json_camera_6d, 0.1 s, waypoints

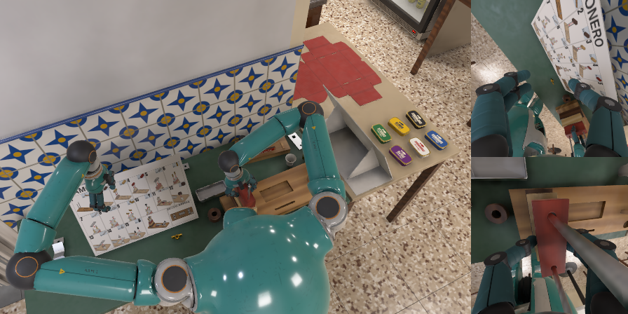R 28 127 1331, 21 48 85, 88 -46 5, 38, tips 0 -27 145, 12 28 146, -12 28 146. L -406 126 1127, 0 57 82, 14 -81 57, 59, tips 0 39 145, 12 -38 146, -12 -37 146. Base. Camera 1336, -1 -57 -82
{"right": {"position": [0.028, 0.127, 1.331], "rotation": [-0.418, -0.742, 0.524, 0.884, -0.465, 0.047], "gripper": 0.038, "thumb": [0.000, -0.027, 0.145], "index": [0.012, 0.028, 0.146], "middle": [-0.012, 0.028, 0.146]}, "left": {"position": [-0.406, 0.126, 1.127], "rotation": [-0.990, -0.113, 0.085, 0.141, -0.811, 0.568], "gripper": 0.059, "thumb": [0.000, 0.039, 0.145], "index": [0.012, -0.038, 0.146], "middle": [-0.012, -0.037, 0.146]}, "base": [0.000, 0.000, 0.000]}

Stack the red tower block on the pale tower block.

{"right": {"position": [0.028, 0.127, 1.332], "rotation": [-0.418, -0.742, 0.524, 0.884, -0.465, 0.047], "gripper": 0.042, "thumb": [0.000, -0.030, 0.145], "index": [0.012, 0.031, 0.146], "middle": [-0.012, 0.031, 0.146]}, "left": {"position": [-0.406, 0.126, 1.128], "rotation": [-0.990, -0.113, 0.086, 0.141, -0.810, 0.569], "gripper": 0.060, "thumb": [0.000, 0.039, 0.145], "index": [0.012, -0.038, 0.147], "middle": [-0.012, -0.038, 0.146]}, "base": [0.000, 0.000, 0.001]}
